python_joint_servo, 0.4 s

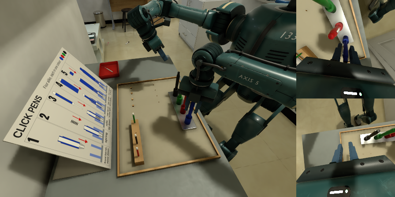R joints 109 54 -100 94 -51 111 -117, 376 -260 181, -51 15 -85, 29 96 0, 20. L joints 98 16 -90 93 97 -91 108, 440 9 110, 1 0 -100, -53 85 0, 24. Torso joints 254. Base. Camera 737 210 503, -34 -61 -72, -85 52 -3
right.servo_j([1.894, 0.938, -1.739, 1.643, -0.882, 1.941, -2.038])
right.gripper.move(0.020)
left.servo_j([1.703, 0.281, -1.579, 1.620, 1.693, -1.594, 1.892])
left.gripper.move(0.024)
torso.move(0.254)
base.move(0.000, 0.000, 0.000)

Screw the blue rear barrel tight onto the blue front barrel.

right.servo_j([1.892, 0.939, -1.740, 1.644, -0.882, 1.940, -2.039])
left.servo_j([1.731, 0.281, -1.615, 1.617, 1.724, -1.565, 2.769])
